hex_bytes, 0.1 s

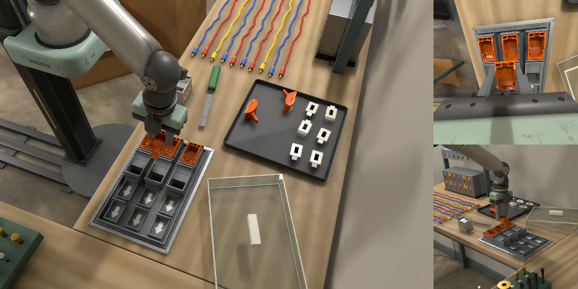R -122 694 506, -11 99 5, 93 12 -35, 35. Base. Camera 814, 1 82 57, 100 -2 0

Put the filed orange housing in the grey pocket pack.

79781784480D8057FEB97800800800
